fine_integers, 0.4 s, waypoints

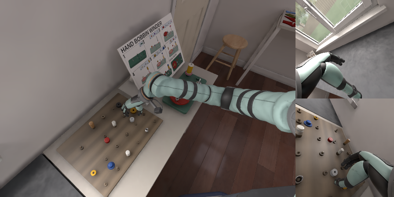R 423 -477 56, 0 0 -100, 100 -6 0, 36, tips 13 15 105, 20 63 105, 5 64 106. L 538 159 318, 0 0 -100, -100 0 0, 81, tips 13 10 103, 18 -89 104, 3 -90 105. Base. Camera 402 -136 612, -7 -60 -79, -100 8 3
42317,-47748,5609,-22904,-21487,23,3601,1297,1500,10468,2013,6309,10509,488,6414,10578,53791,15884,31805,22219,-22204,-66,8060,1275,1032,10332,1780,-8903,10426,344,-8951,10525,0,0,0

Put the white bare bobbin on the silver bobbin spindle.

43016,-47154,5010,-22765,-21669,16,3610,1307,1480,10468,2008,6318,10505,484,6420,10574,53767,15870,31833,22216,-22204,-59,8060,1275,1032,10332,1780,-8903,10426,344,-8951,10525,0,1,1
